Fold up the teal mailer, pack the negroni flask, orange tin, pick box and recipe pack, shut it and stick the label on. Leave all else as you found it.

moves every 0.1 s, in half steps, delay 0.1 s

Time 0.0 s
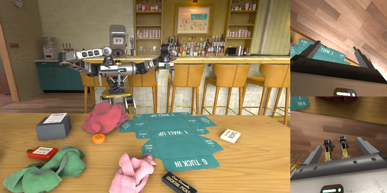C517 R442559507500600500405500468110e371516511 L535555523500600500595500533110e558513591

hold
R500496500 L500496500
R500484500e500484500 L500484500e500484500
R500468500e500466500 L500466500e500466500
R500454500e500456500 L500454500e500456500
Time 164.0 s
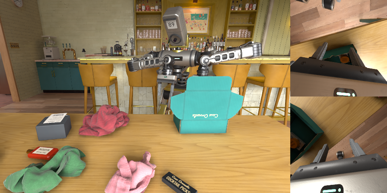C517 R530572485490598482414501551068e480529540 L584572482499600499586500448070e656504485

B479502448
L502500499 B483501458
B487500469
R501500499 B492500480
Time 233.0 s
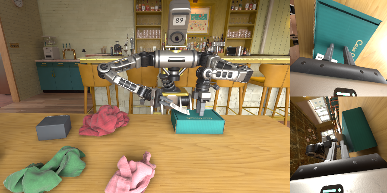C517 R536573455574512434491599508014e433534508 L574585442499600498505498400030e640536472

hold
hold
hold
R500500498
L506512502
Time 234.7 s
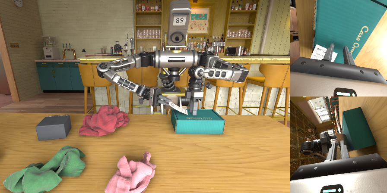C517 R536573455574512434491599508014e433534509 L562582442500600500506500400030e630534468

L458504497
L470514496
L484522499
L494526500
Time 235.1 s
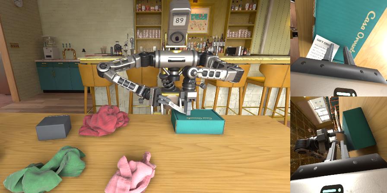C517 R536573455574512434491599508014e433534509 L555585441500600500506500400030e623535466

L500520500
hold
hold
hold
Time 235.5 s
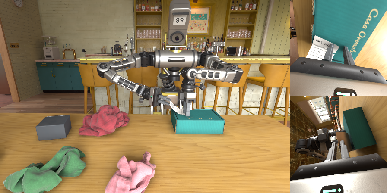C517 R536573455574512434491599508014e433534508 L555585441500600499506499400030e623536466

R498496500500500500511 L502488500
R496488502500500500523 L506458502502500500513
R496484504 L526432502
R496486504500500500511 L548424502500500500520
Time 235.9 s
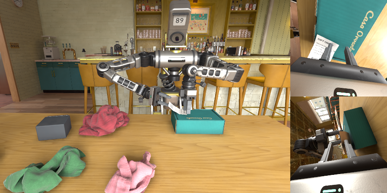C517 R535571456574512434491599508037e432533510 L558577442500600500506500400043e625532466

R496486502 L562428503e559450508
R496486502500500500512 L566434503500500500511e561444511
R494486504 L560444503e553456514
R496488504 L548456504e541462513
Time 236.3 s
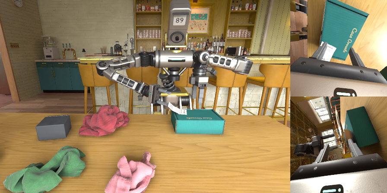C517 R534568456574512434491599508060e431531512 L571563442500600499506499400070e637522468

R498492502 L528476502
Re500494498
hold
L500502500
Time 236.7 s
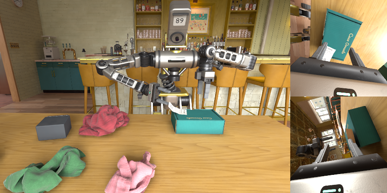C517 R534567457574512434491599508060e430530513 L575560443500600500506500400070e640519470

hold
hold
R485506509500494500492 L494530502500504500486
R469514520500488500483 L488562505500506500468
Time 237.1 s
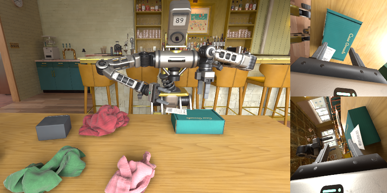C517 R533567457575512435491599508052e430530514 L574562443500600500505500400057e640520469

R471528518500488500500 L482584507500508500500
R483540513500492500490 L482588507500508500492
R490546507 L486576505500506500500
R496548504500498500493 L492558503500504500500
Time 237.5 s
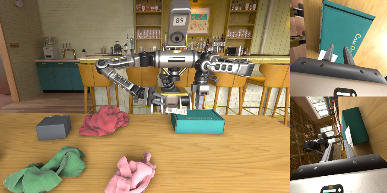C517 R528574460579512440490599507033e428529519 L571578444500600500500500400030e639528469

R500544502 L496542502
R500538500 L498532500
R498524500 L500516500
hold
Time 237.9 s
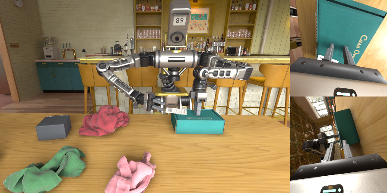C517 R528582461580512441490599507026e430533515 L571585444500600499499499400030e638532470

R500502498
hold
hold
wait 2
R513504489 L500514500
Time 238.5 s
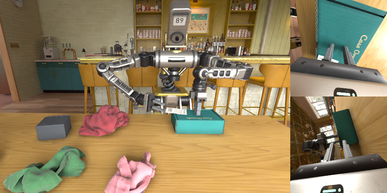C517 R528583461579512441490599507026e430534515 L571585444500600499499499400030e638532470

R526506478
R532508476e517514463 L500516500
R528506478e517510465
R517504485
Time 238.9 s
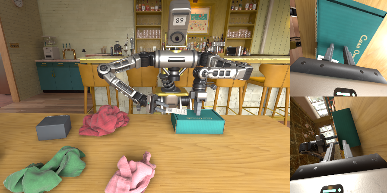C517 R534584456580512441490599507026e434537508 L571585444500600499499499400030e638532470

hold
hold
R500500498500500500474
R500500498
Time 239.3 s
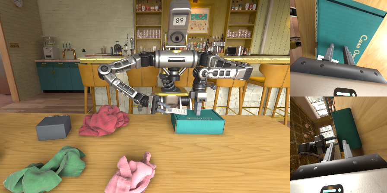C517 R535584456579512441490599507026e434537507 L571585444500600499499499400030e638532470

hold
hold
hold
hold
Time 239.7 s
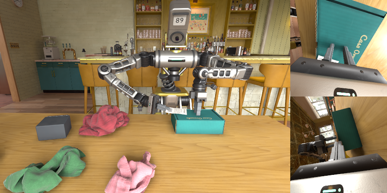C517 R535584456579512441490599507000e434537507 L571585444500600499499499400030e638532470

R502490498502500502500
R506480496502500506500
R510476495502500506500
R510476497502500506500
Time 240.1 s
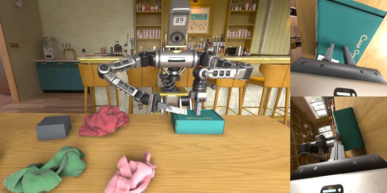C517 R536580455579515441487599508000e434535508 L571585444500600499499499400030e638532470

R510476497503500508500
R512478495501500508500
R512478495500500506500
R512480497502500506500
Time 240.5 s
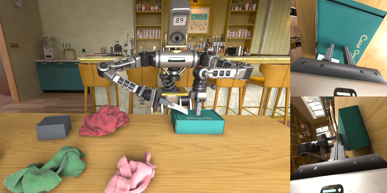C517 R538576455578519441482598509000e433533507 L571585444500600499499499400030e638532470

R506488498
R502496498
hold
hold
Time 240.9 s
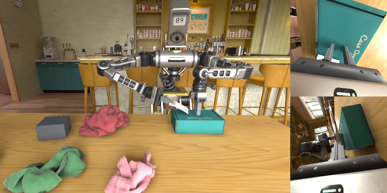C517 R539573455578521441480598509000e434531505 L571585444500600499499499400030e638532470

hold
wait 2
R500502496
hold
R502502498
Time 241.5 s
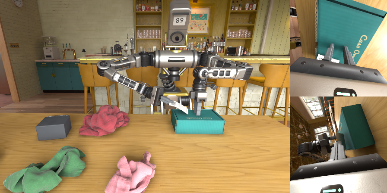C517 R539573454578521441480598510000e434531505 L571585444500600499499499400030e638532470

hold
hold
R511488491500496498500 L502496502
R525476480500490496500 L504476502
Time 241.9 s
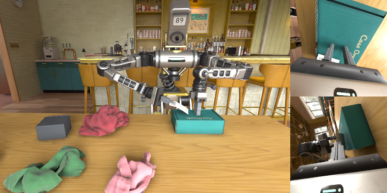C517 R540573454578521441481598510000e434531505 L571585444500600499499499400030e638532470

R542480469499482492500 L506448500
R553492464499476488500 L510434499e508462497
R550500466499478488500 L516446499
R538502471499484492500e526538478 L518462501
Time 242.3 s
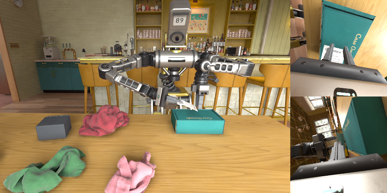C517 R549570448587515453486599506000e438535499 L572575444500600500499500400030e639528470

R521512480500490496500 L510486501
R501528492 L498512500
R488538499 L488528499
R484538501 L484532501
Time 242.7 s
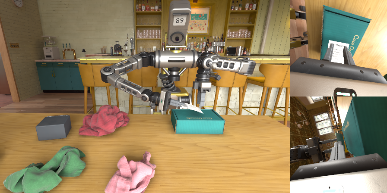C517 R552574444590513458488599505000e442540495 L573573444500600500499500400030e641526470

R490526501 L488538501
R496512500 L492548499
L496550500
L498542500
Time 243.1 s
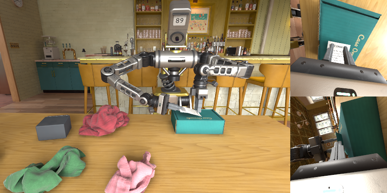C517 R550578444590513458488599505000e442540495 L571582444500600500499500400030e639530470

L500526500
R498498500
hold
R496498500502500498500
